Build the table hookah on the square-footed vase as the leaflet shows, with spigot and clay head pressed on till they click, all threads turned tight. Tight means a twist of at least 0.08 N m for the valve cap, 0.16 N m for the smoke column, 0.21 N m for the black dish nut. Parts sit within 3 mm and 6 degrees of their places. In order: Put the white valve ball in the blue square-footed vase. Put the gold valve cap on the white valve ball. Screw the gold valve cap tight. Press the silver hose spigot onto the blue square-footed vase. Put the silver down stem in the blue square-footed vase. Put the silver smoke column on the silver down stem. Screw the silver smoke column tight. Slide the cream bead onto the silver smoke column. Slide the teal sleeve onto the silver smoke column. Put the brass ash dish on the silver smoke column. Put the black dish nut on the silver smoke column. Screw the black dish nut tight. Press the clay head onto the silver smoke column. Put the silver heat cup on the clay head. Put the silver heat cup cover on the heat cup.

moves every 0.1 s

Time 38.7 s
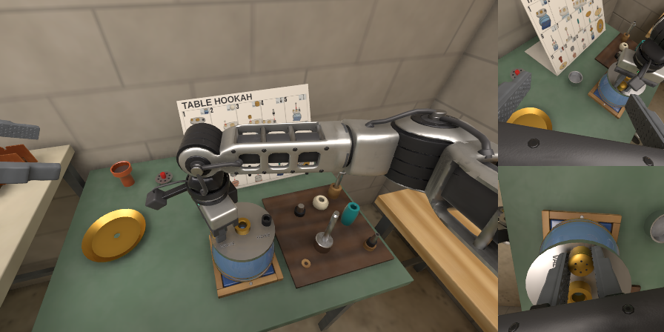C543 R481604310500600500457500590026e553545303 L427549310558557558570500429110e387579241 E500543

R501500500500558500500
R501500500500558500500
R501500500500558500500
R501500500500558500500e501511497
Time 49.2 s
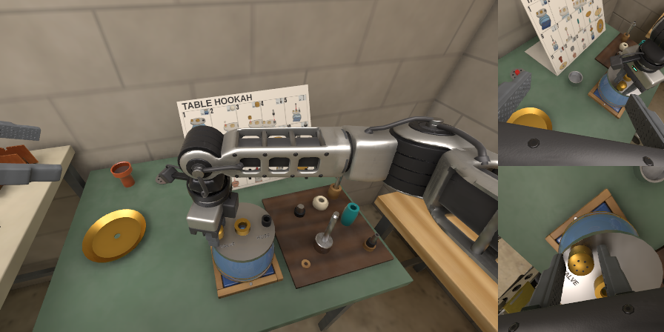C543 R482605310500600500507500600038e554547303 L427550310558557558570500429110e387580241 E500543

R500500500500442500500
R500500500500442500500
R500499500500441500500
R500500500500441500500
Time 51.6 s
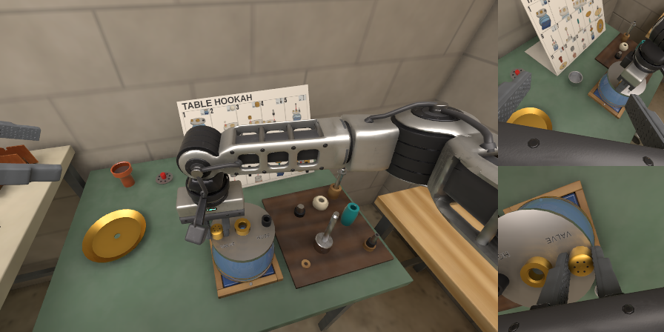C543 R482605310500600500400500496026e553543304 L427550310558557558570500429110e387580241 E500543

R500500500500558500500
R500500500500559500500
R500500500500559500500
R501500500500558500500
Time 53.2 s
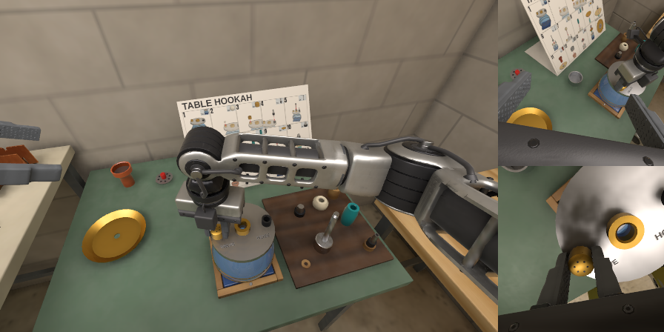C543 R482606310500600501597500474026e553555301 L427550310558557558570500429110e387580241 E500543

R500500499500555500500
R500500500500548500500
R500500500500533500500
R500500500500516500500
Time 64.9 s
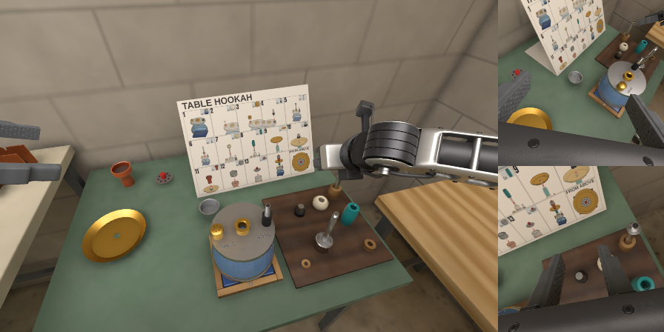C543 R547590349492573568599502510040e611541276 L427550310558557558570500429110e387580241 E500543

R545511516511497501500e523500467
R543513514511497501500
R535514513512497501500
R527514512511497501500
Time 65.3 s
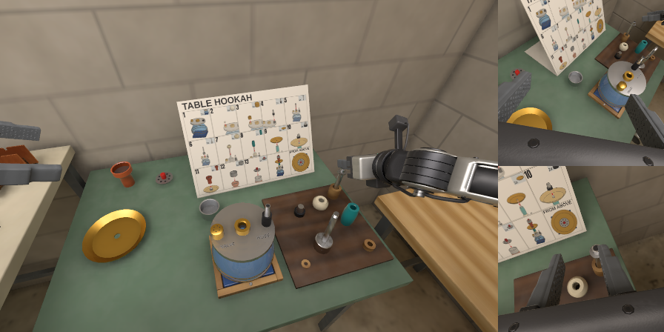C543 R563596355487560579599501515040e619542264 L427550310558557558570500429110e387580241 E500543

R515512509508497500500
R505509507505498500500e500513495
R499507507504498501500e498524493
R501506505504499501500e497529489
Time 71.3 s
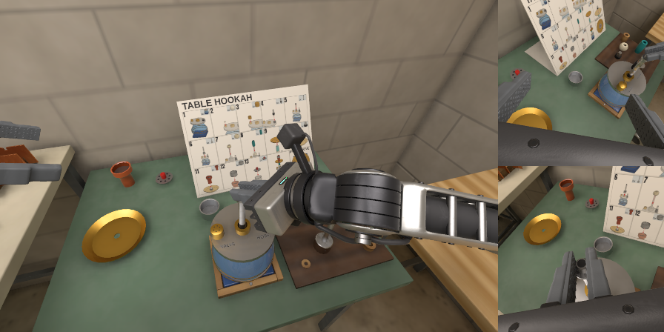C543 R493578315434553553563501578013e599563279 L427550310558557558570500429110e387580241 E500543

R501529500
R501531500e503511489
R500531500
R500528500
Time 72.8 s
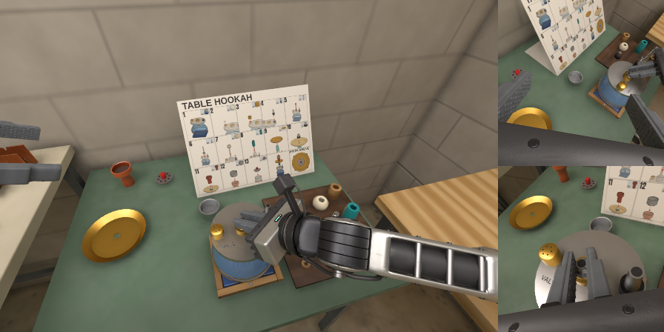C543 R493599315434553553563501578013e599574269 L427550310558557558570500429110e387580241 E500543

hold
hold
hold
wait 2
R501490500500497497500
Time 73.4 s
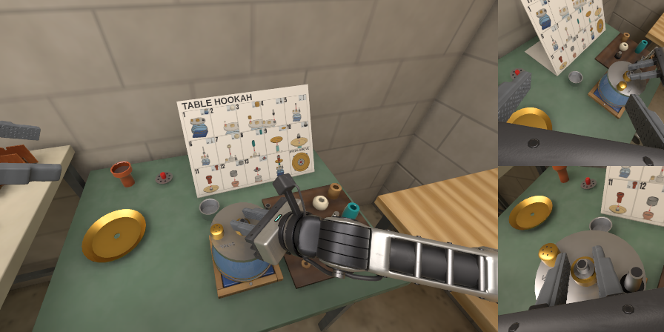C543 R493599315434553553562501578028e599574269 L427550310558557558570500429110e387580241 E500543

R502478500499493493500
R508470500498489488500
R516468500498486484500
R527474501498483481500
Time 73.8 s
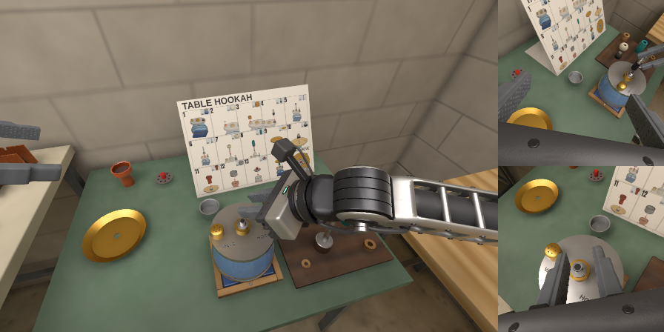C543 R498586315437567540547491588028e602560278 L427550310558557558570500429110e387580241 E500543

R536484502497481479512
R543496504496481479500
R547505506496481480500
R551513506497480480500
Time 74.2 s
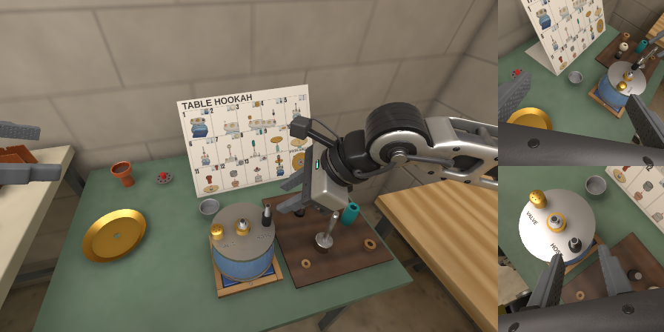C543 R517585317452585521517486597040e609544278 L427550310558557558570500429110e387580241 E500543

R552518506497480480500
R549521506497481480500
R545522506497482480500
R539521505497482480500e496494506
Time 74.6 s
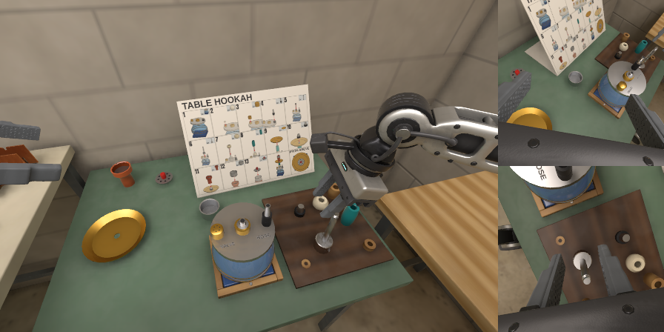C543 R537594319475597506486490599040e611541276 L427550310558557558570500429110e387580241 E500543

R532519504498483481500
R523515503498484482500
R515512502498486484500
R508506501499491490500
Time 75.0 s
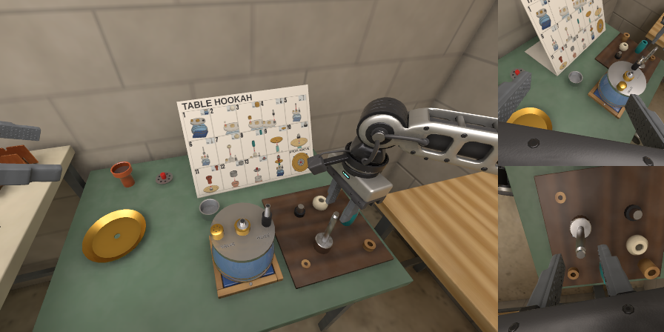C543 R546600320498600500463500593040e608540280 L427550310558557558570500429110e387580241 E500543

R503502500500497496500
hold
hold
R499509500
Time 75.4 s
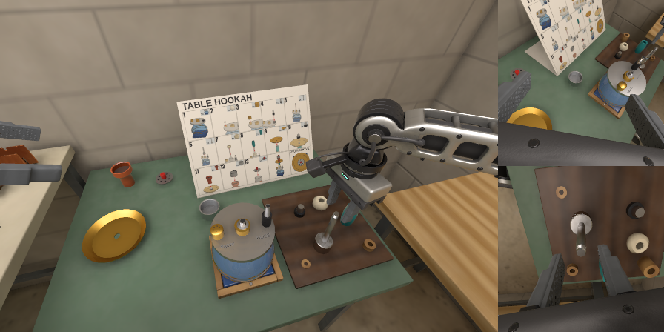C543 R547600320500600500462500592040e607540281 L427550310558557558570500429110e387580241 E500543

R499517500
R500521500
R500521500
R500518499
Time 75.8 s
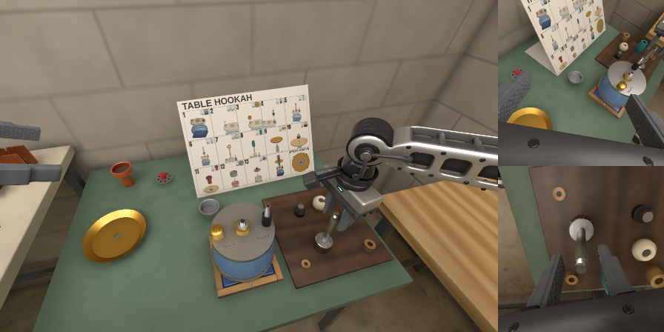C543 R546609320500600500462500593040e606544281 L427550310558557558570500429110e387580241 E500543

R500515500
R500511500
R500507500
R500503500
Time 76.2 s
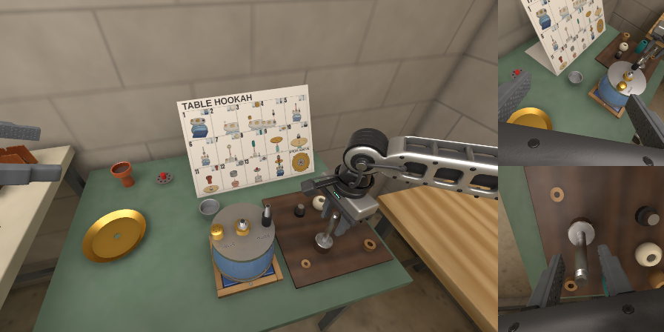C543 R546613320500600500462500593040e606546281 L427550310558557558570500429110e387580241 E500543

hold
hold
R500500500500500500460
hold
hold
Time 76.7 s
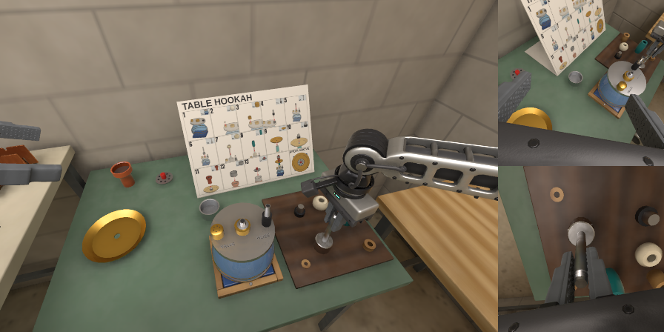C543 R546613320500600500462500593014e606546281 L427550310558557558570500429110e387580241 E500543

hold
hold
hold
R499489499500498500500
R498477498500496500500
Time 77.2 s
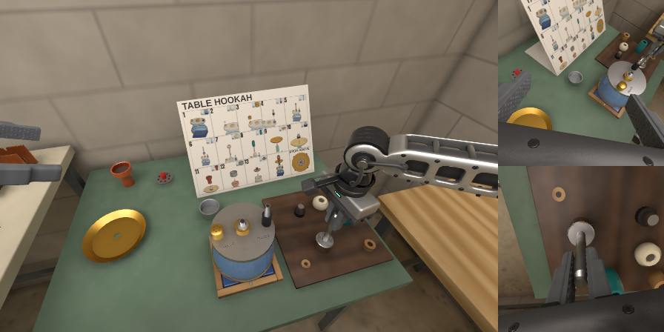C543 R546611320500600500460500592014e606545281 L427550310558557558570500429110e387580241 E500543

R493465495500494500500
R489459491500494500500
R485455489500494500500
R482454488500493500500
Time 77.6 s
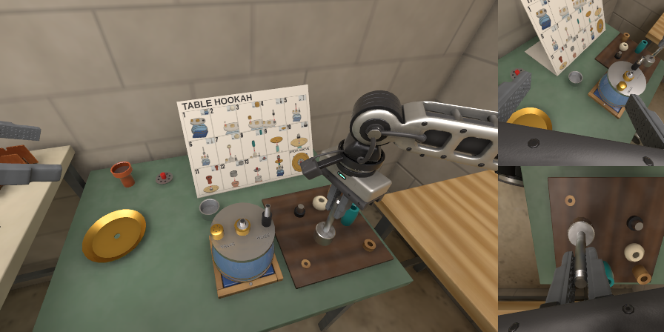C543 R541593316500600500452500588014e606539282 L427550310558557558570500429110e387580241 E500543

R478454488500493500500e489477513
R475455488500494500500e485477515
R473457488500494500500
R470459489500493500500
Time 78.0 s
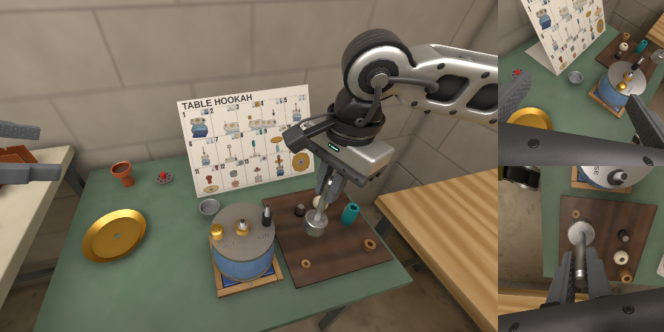C543 R530574310500600500444500583014e600530289 L427550310558557558570500429110e387580241 E500543

R466462491500493500500
R462466494500493500500
R457473498500491500500e462476518
R454481501500490501500e459474515
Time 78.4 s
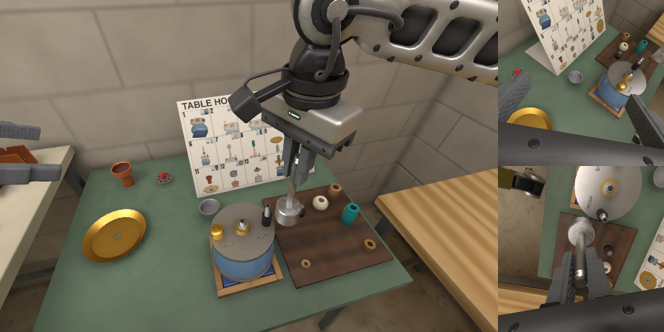C543 R513561309500600500434500575014e585521297 L427550310558557558570500429110e387580241 E500543

R454494505500490501500e459484513
R457507509500490500500
R467518510501490500500
R478523508501491501500
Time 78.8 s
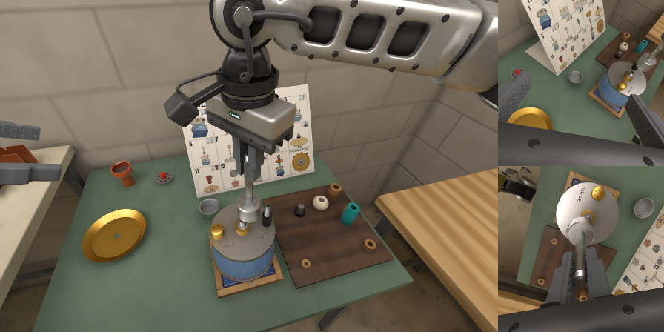C543 R498563311501600500425501566014e568518302 L427550310558557558570500429110e387580241 E500543

R489522505500494501500
R495518503500496500500
R498510502500497500500
R500503501
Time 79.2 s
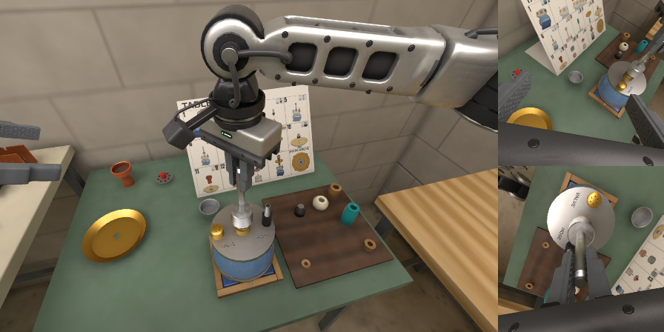C543 R494571313500600500420500560014e565522303 L427550310558557558570500429110e387580241 E500543

hold
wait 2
R500501500
R500504500
R500505500
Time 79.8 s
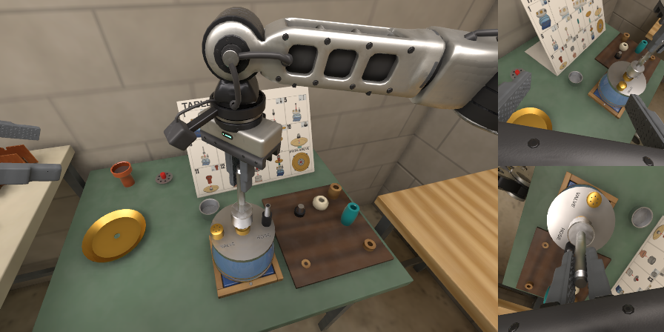C543 R495572313500600500420500560014e566523303 L427550310558557558570500429110e387580241 E500543

R500505500
R500505500
R500506500
R500505500
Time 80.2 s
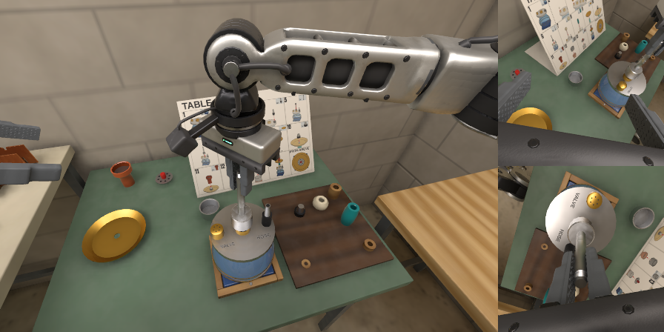C543 R494574313500600500420500560014e566524303 L427550310558557558570500429110e387580241 E500543

R500505499
R500505499
R500505500
R500505500
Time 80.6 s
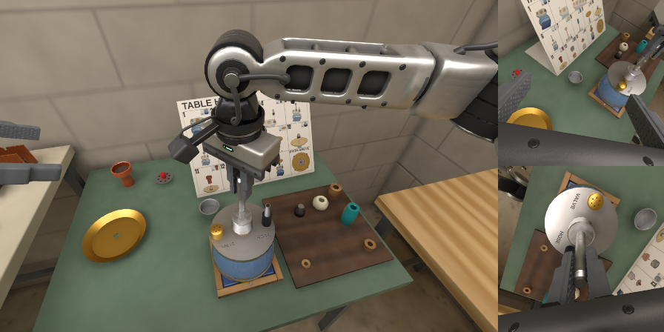C543 R495577313500600500420500560014e566526303 L427550310558557558570500429110e387580241 E500543

R500505500
R500505500
R500505500
R500504500
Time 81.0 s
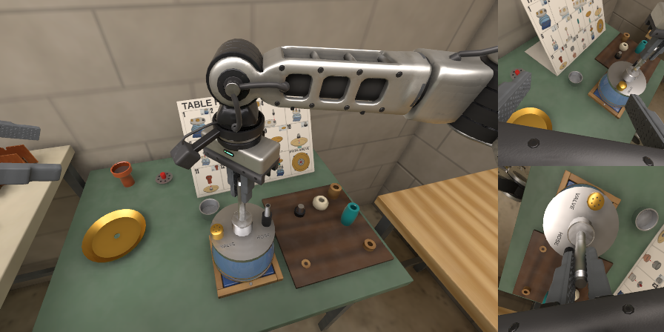C543 R495579313500600500420500560014e566527303 L427550310558557558570500429110e387580241 E500543

hold
R500499500
hold
hold
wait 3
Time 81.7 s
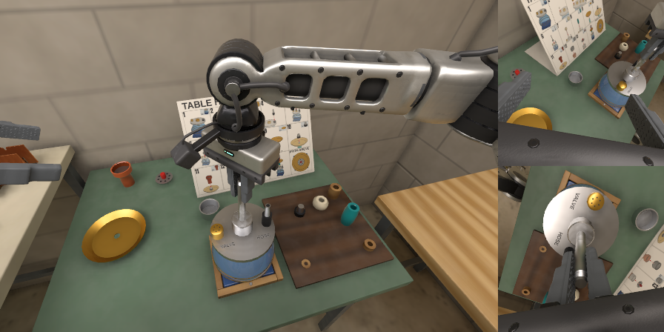C543 R495579313500600500420500560014e566527303 L427550310558557558570500429110e387580241 E500543

R499499499500516500500
R499500500500534500500
R499500500500547500500
R499500500500554500500
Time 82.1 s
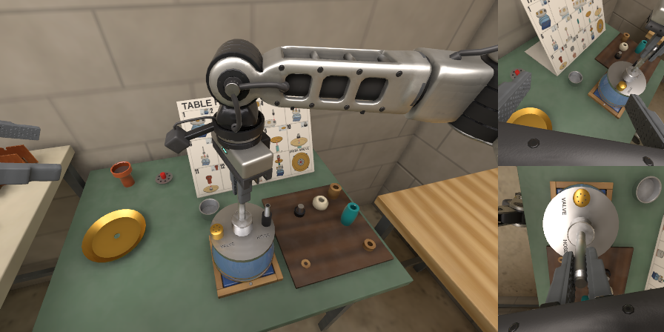C543 R495579313500600500461500592014e566526303 L427550310558557558570500429110e387580241 E500543

R499500500500558500500
R499500500500559500500
R500500500500559500500
R500500501500559500500
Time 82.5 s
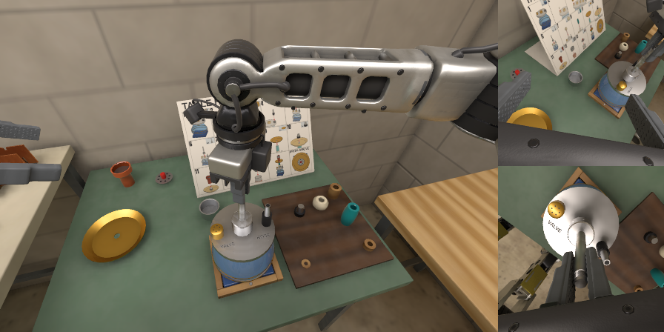C543 R495579313500600500545500589014e566526303 L427550310558557558570500429110e387580241 E500543

R500500501500558500500
R500500501500558500500
R500500501500559500500
R500500501500559500500
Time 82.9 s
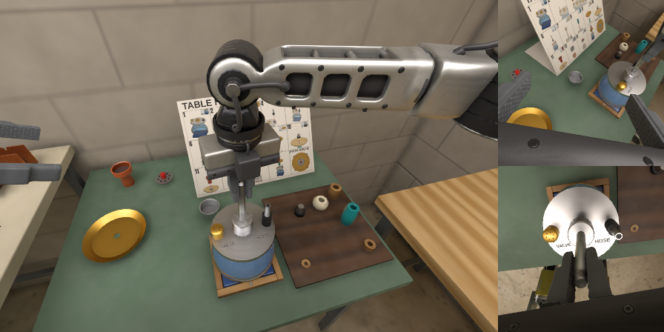C543 R495579313500600500597500524014e566525303 L427550310558557558570500429110e387580241 E500543

R500500501500558500500e501492499
R501500501500558500500
R501500501500559500500
R501500501500558500500
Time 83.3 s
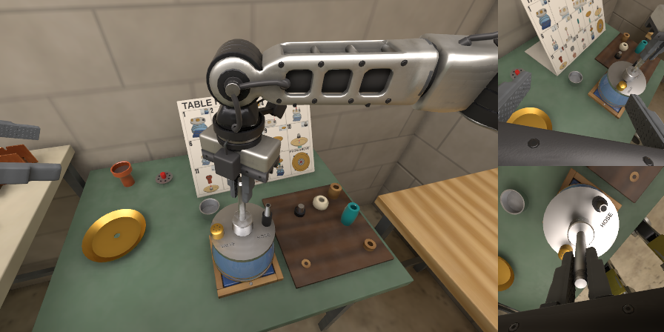C543 R495579313500600500587500451014e566522303 L427549310558557558570500429110e387580241 E500543

R501500500500551500500
R501500500500541500500
R501500500500524500500
hold
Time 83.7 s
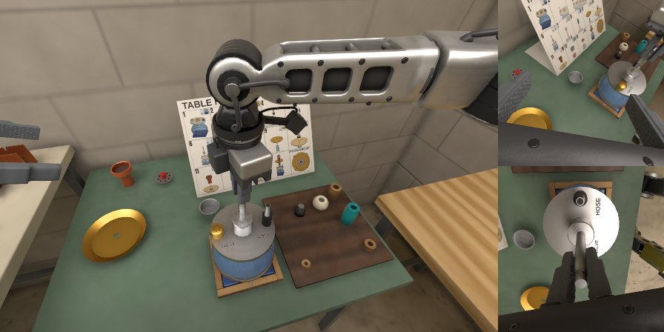C543 R495579313500600500545500411014e566521303 L427549310558557558570500429110e387580241 E500543

hold
R501499500500500500500
hold
R501500500500500500512
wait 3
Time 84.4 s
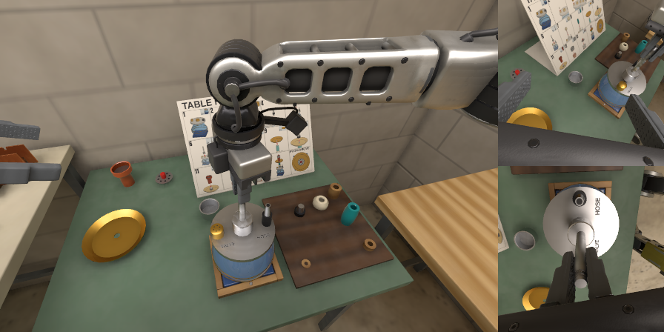C543 R495579313500600500544500410014e566521303 L427549310558557558570500429110e387580241 E500543

hold
hold
R500500500500497500500
R500500500500484500500
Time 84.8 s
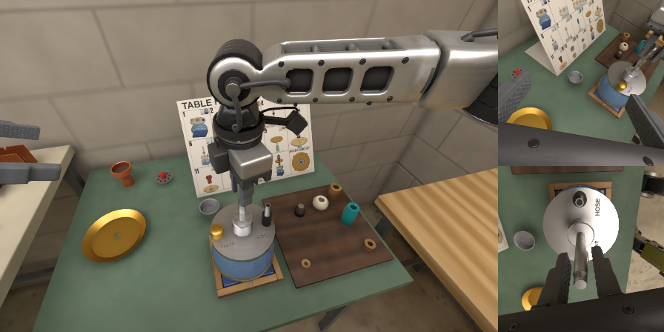C543 R495579313500600500545500411026e566521303 L427549310558557558570500429110e387580241 E500543

R499500499500468500500
R499500499500455500500
R499500500500447500500
R500500500500444500500
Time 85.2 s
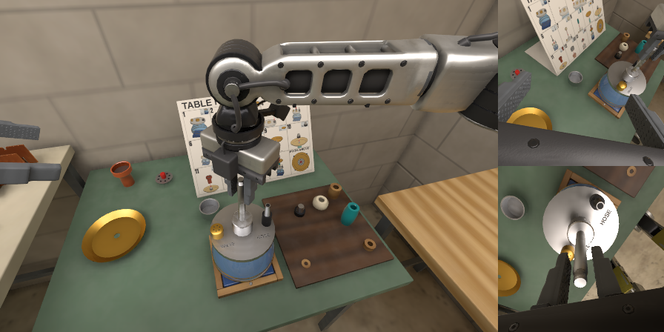C543 R494579313500600500588500453026e566522303 L427549310558557558570500429110e387580241 E500543

R500500500500443500500
R500500500500443500500
R500500500500443500500
R500500500500442500500
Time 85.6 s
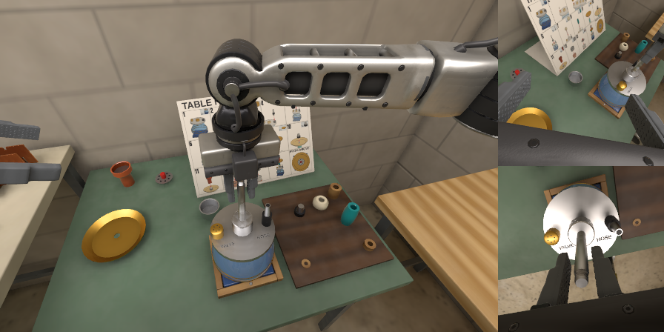C543 R494579313500600500594500534026e566524303 L427549310558557558570500429110e387580241 E500543

R500500500500442500500
R500500500500443500500
R500500500500443500500
R500500500500443501500
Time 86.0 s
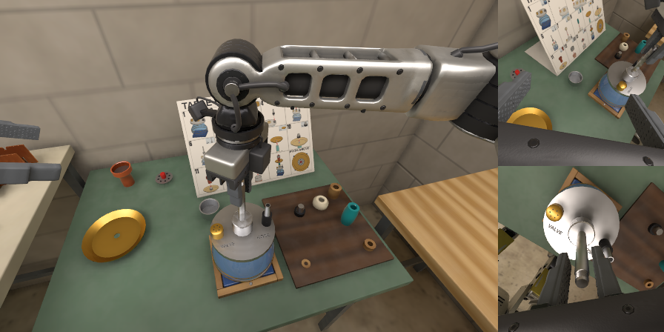C543 R495579313500600500546500589026e566526303 L427549310558557558570500429110e387580241 E500543

R500500500500443501500
R500501500500443500500
R500500500500443500500
R500500500500443500500
